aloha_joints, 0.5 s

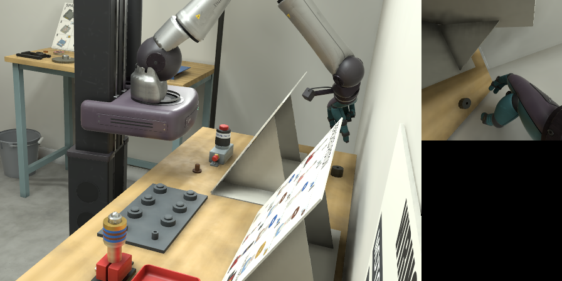R joints -5 40 -6 95 61 54 -151, 567 130 128, 34 9 -94, -22 98 1, 56, tips 15 11 124, 24 82 125, 6 82 125, -10 40 66, -22 39 59. Torso joints 753. Base. Camera 354 -1195 536, -11 93 -34, 99 15 8
[-0.084, 0.706, -0.105, 1.654, 1.067, 0.936, -2.634, 0.58, 0.015, 0.011, 0.124, 0.024, 0.082, 0.125, 0.006, 0.082, 0.125, -0.010, 0.040, 0.066, -0.022, 0.039, 0.059, 0.753, 0.000, 0.000, 0.000]

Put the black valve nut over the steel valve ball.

[-0.051, 0.872, -0.060, 1.645, 1.167, 0.846, -2.806, 0.58, 0.015, 0.011, 0.124, 0.024, 0.082, 0.125, 0.006, 0.082, 0.125, -0.010, 0.040, 0.066, -0.021, 0.039, 0.059, 0.753, 0.000, 0.000, 0.000]
